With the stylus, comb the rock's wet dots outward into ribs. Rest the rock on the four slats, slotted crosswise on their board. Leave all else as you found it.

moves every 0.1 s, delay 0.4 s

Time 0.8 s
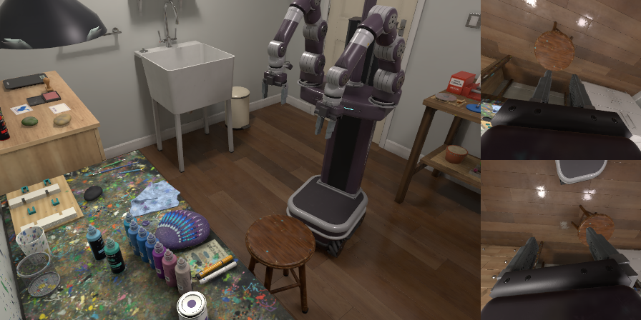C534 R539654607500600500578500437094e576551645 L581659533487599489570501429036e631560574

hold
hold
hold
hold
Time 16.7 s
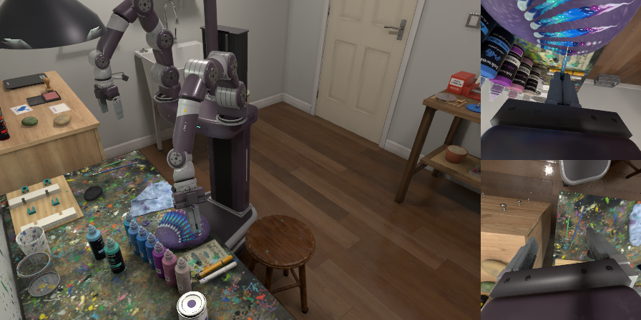C534 R364653568500600500581500441094e402550603 L468686431522581445589506545006e470587504

L512502512
L512499512
L510495509
L499490498
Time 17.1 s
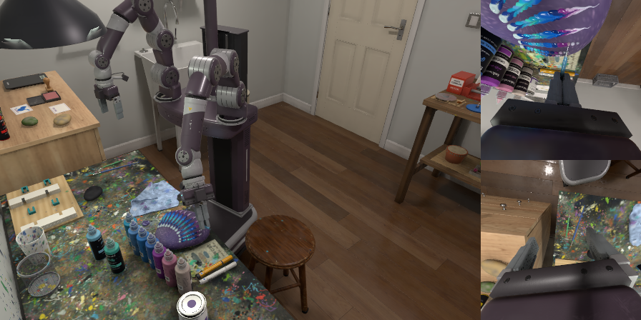C534 R364653567500600500581500441094e402550603 L474687436522581445589505545006e473585506

L486486485
L475490475
L468496468
L465499465
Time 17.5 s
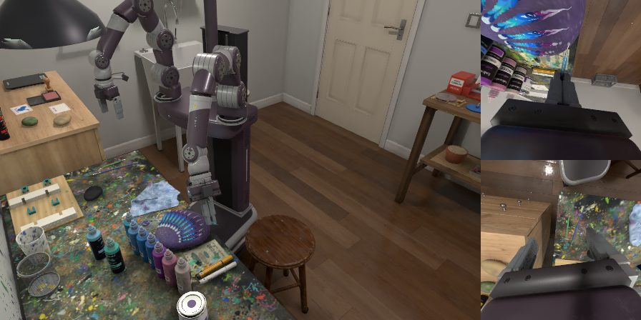C534 R365653567500600500581500441094e402550603 L478687440522581445589505545006e476584509

L467500468
L477504477
L488508488
L498507497
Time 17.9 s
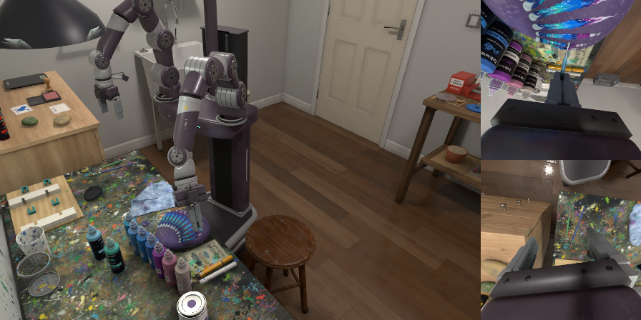C534 R364653567500600499581500441094e402550603 L467684428523581446589505545006e471584504

L506505504
L512501507
L515499509
L516499510
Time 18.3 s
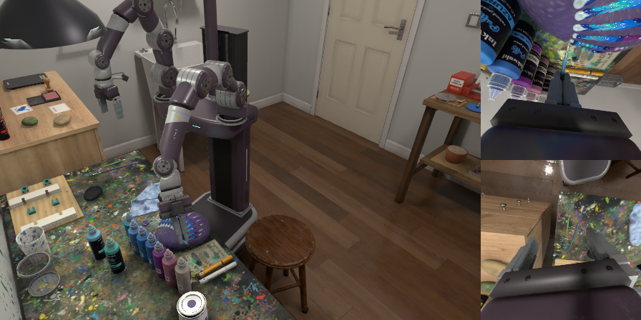C534 R364653567500600499581500441094e403550603 L458686420523581446589505545006e465592498

L516499509
L516499509
L515499510
L515500510
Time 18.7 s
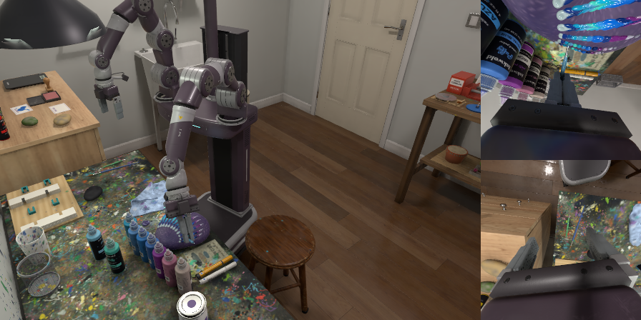C534 R365653567500600500581500441094e402550603 L463687423522581445589506544006e467591499

L515501511
L514501512
L513501512
L513502512
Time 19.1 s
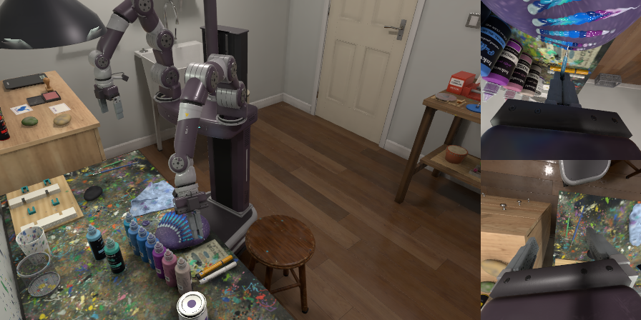C534 R364653567500600500581500441094e402550603 L469687426522581445589506545006e471588501

L512501512
Re500501500 L509492510e505489504
L503483504
L487487490
